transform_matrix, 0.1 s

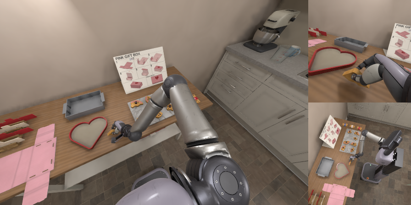R 450 88 66, 16 63 -76, 99 -6 15, 5, tips 13 27 104, 14 50 106, 6 38 53, -8 36 46. Base. Camera 119 -33 661, 56 -26 -79, -42 -91 0
matrix: -0.049 0.986 0.157 0.450 0.774 -0.061 0.630 0.088 0.631 0.152 -0.761 0.066; gripper: 0.005; thumb: 0.013 0.027 0.104; index: 0.014 0.050 0.106; middle: 0.006 0.038 0.053; ring: -0.008 0.036 0.046
base: 0.000 0.000 0.000

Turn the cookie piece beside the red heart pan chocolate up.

matrix: -0.286 0.886 0.365 0.445 0.787 -0.001 0.617 0.080 0.547 0.464 -0.697 0.061; gripper: 0.000; thumb: 0.014 0.037 0.101; index: 0.015 0.039 0.102
base: 0.000 0.000 -0.001
